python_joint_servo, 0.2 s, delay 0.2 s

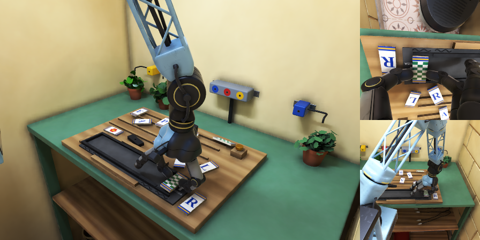R joints 36 38 9 121 1 26 -137, 533 -225 865, -2 13 -99, -28 95 13, 27, tips 0 -27 158, 30 112 167, 0 23 160, -30 111 167. Torso joints 541. Camera 231 -704 1330, 49 75 -45, 84 -55 1
arm.servo_j([0.624, 0.655, 0.150, 2.119, 0.025, 0.451, -2.385])
arm.gripper.move(0.027)
arm.move_thumb(0.000, -0.027, 0.158)
arm.move_index(0.030, 0.112, 0.167)
arm.move_middle(0.000, 0.023, 0.160)
arm.move_ring(-0.030, 0.111, 0.167)
torso.move(0.541)

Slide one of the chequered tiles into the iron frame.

arm.servo_j([0.656, 0.667, 0.177, 2.130, 0.035, 0.409, -2.410])
arm.gripper.move(0.028)
arm.move_thumb(0.000, -0.028, 0.158)
arm.move_middle(0.000, 0.024, 0.160)
